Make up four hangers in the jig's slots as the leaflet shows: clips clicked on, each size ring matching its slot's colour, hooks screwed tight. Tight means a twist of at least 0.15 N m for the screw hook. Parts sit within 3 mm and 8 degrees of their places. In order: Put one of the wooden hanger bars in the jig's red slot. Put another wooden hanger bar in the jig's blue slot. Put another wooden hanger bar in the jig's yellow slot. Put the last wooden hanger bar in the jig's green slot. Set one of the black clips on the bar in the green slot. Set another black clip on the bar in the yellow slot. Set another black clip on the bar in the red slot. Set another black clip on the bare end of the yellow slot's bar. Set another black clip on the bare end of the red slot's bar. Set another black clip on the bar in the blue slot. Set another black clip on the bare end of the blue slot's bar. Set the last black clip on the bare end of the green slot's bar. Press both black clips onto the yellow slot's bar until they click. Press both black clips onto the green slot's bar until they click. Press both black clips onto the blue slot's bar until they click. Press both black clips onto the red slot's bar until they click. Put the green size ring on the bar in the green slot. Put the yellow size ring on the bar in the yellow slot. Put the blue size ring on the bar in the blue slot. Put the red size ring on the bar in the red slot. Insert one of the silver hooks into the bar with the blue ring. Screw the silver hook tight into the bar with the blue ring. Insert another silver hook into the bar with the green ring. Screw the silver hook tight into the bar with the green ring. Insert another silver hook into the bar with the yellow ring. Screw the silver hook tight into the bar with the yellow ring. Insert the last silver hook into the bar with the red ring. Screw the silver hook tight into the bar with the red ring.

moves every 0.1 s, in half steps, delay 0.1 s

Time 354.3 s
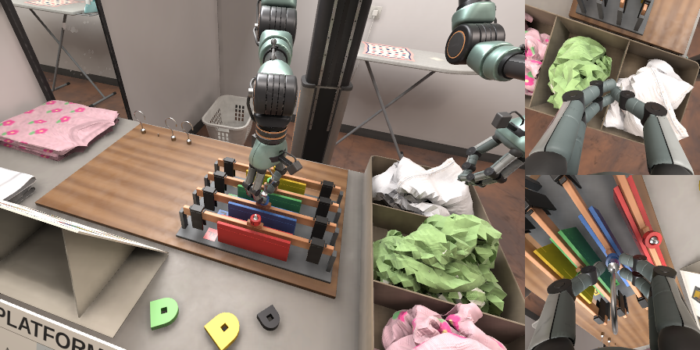C540 R508609364500600500436500423019t500481645i512517646m488517646e511541443 L614588361458591501503501600000t500506644i512497646m488497646e638542440

R498496504500390498500
R498498504500392500500
R498498502500390500500
R498498502500390500500
R498496500500392500500
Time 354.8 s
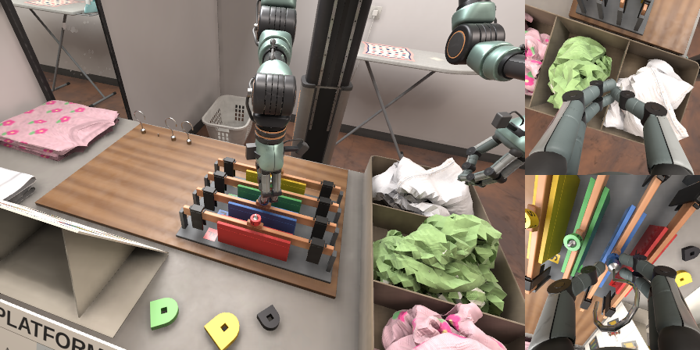C540 R507609364500600500534500406019t500481645i512517646m488517646e511542443 L614588361458591501503501600000t500506644i512497646m488497646e638542440

R498498502500390500500
R500498502500390500500
R500494502500388500500
R500488502500390500500
R500484502500388500500
